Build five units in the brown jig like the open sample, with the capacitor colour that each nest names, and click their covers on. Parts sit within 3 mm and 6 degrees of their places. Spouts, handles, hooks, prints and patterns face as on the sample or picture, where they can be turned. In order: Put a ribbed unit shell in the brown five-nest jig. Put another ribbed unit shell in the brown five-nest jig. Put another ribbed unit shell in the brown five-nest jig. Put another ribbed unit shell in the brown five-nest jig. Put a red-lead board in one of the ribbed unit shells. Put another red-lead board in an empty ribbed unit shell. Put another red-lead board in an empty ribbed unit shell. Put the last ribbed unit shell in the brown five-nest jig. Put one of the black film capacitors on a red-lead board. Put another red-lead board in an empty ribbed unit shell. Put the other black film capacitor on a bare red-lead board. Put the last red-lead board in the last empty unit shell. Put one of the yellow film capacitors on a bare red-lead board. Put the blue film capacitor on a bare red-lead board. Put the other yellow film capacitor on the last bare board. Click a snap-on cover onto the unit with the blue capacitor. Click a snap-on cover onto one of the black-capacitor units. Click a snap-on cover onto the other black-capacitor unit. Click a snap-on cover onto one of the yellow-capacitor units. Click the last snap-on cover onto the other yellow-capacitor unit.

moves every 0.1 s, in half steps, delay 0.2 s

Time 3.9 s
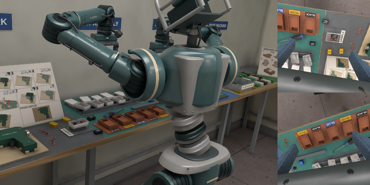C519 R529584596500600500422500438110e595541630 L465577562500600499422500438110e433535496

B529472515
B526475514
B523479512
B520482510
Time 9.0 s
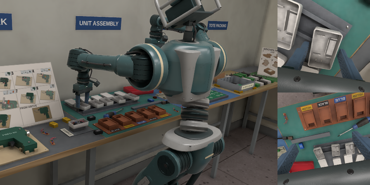C519 R524584627500600500427500431110e587541667 L433653622500600499449499414059e440572552

hold
R498502501500500500460 L500496500500500500494
R488512504500500500460 L500482500
R473526508500500500460 L502464499
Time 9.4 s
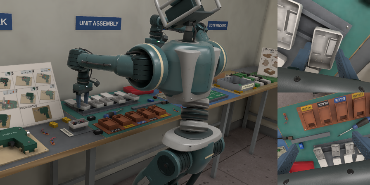C519 R524584627500600500427500431110e587541667 L433653622500600499449499414049e440572552

R457542513500500500460 L511448489500504500500
R448554518 L524444476499508498500
R436564522 L537458460499508498500
R426574525 L549478449500508500500
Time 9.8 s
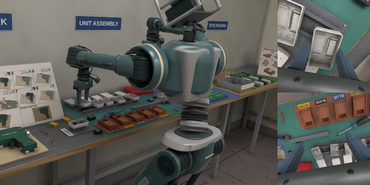C519 R519589629500600500427500431081e583543667 L434647621500600499448499415049e438569550

R421578526501498502500 L554494442500510500500
R421578526e439532490 L555500441499510498500
R421578526 L557500443499510498500
R421578526 L555502444500510500500e490486462
